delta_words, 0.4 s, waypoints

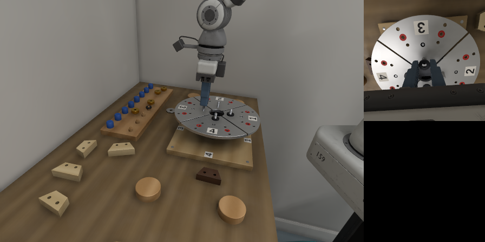R 81 257 566, 1 100 0, 23 0 97, 21. Base. Camera 388, 3 51 86, 100 -6 0

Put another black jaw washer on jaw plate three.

R down 5 tipaway 0 close 21 B500500500
